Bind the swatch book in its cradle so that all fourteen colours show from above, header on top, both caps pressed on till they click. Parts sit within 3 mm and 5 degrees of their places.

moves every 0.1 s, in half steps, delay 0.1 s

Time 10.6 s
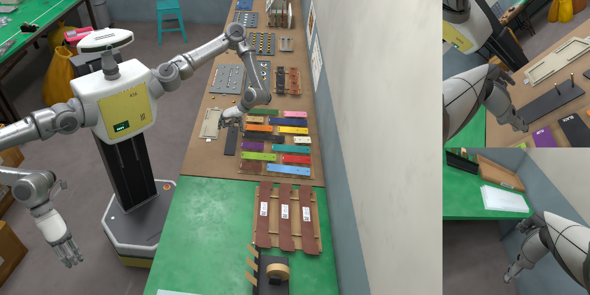C544 R374740386500600500562500422104t509490633i525612635m507613635r489613631e273688435 L507762559500600500599500487061t510503634i517398635m506453580r489456571e515671623

L497528501t502490500i500510497e511500483
L497526501t502490497i500510494e510506487
L496528502t502491495i500504496
L497528501t501496496i499502497
L499528502t500497500i500503500
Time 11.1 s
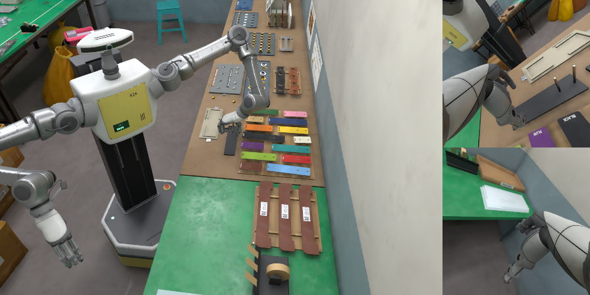C544 R374740386500600500562500422104t509490633i525612635m507613635r489613631e273688435 L506770559500600500599500487040t513488630i516410630m506453580r489456571e517673620

L499528502t500492500i501510498m500500498r500500498
L499528502t500499498i500500499m501500500r501500500
L499528502i500496500
L497528501m500500501r500500501
L497526501
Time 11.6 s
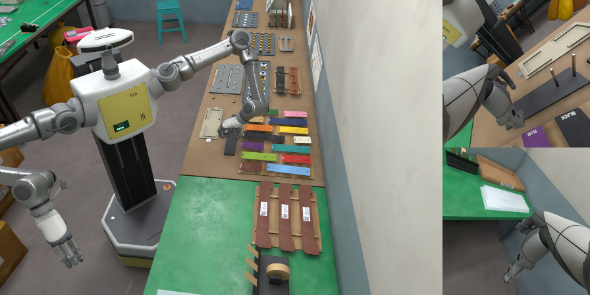C544 R374740386500600500562500422104t509490633i525612635m507613635r489613631e273688435 L506778559500600500599500487038t513487628i517412629m507453580r490456571e520676617

L499526502
L500524500
L499514502
L499504502
hold
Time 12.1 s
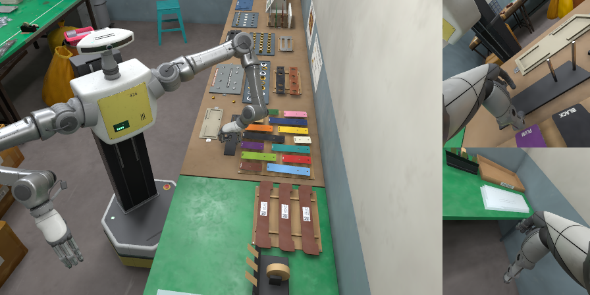C544 R374740386500600500562500422104t509490633i525612635m507613635r489613631e273688435 L506783559500600500599500487039t513487628i517411630m507453580r489456571e521678615

hold
hold
L502482513
L504468528
L506476551
L510496563
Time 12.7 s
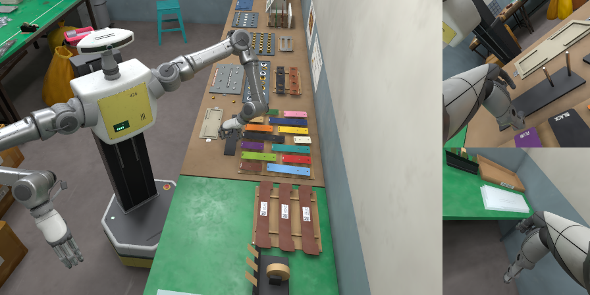C544 R374740386500600500562500422104t509490633i525612635m507613635r489613631e273687435 L507779565500600500599500487039t513487628i517411630m507453580r489456571e518675620

L509514550
L505524529
L503520511
L498508503
hold
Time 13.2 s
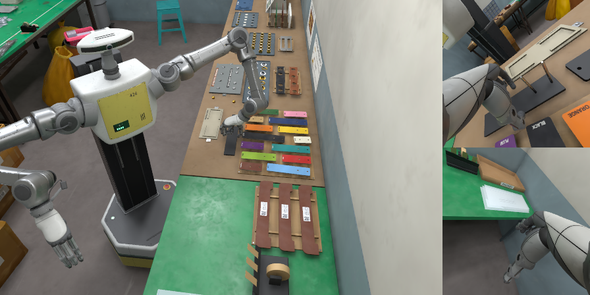C544 R374740386500600500562500422104t509490633i525612635m507613635r489613631e273688435 L509783572500600500599500487039t513487628i517411630m507453580r489456571e516675623

hold
hold
hold
L502508501
L502518501500498500500
L500522500
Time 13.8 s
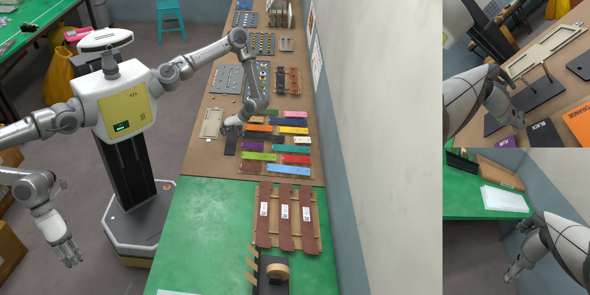C544 R374740386500600500562500422104t509490633i525612635m507613635r489613631e273688435 L509785572500600500599500487039t513487628i517411630m507453580r489456571e517676622

L500520500
L499516502
L499514502
L499516502i499500501
hold
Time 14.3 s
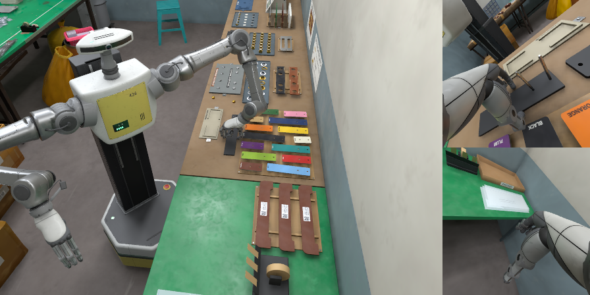C544 R374741386500600500562500422104t509490633i525612635m507613635r489613631e273688435 L509787572500600500599500488040t513488627i517412629m507453580r489456571e518677621

Lt500498501
Li499499501
L502514501t501496499i500502499
L499508502t502493495i500505495
L496502502t502490495i500509495
L493498503t500498500i500505497
L491494504t500496502i501507500m500500499r500500499
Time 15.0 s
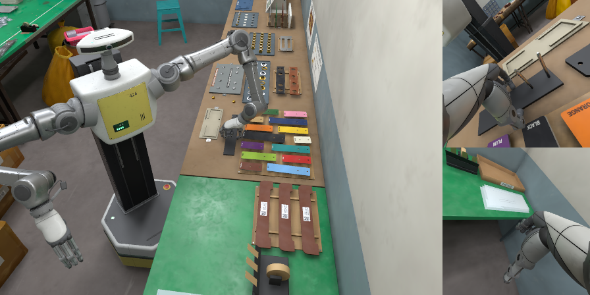C544 R374740386500600500562500422104t509490633i525612635m507613635r489613631e273688435 L509788572500600500599500488032t514483624i516415625m507453580r489456571e518677621

Lt500496502i501505501m500500497r500500497
Lt500494500i501503500
L497500501t500494499m500500497r500500498
Lt500494499
L499498502t500494499i500503499
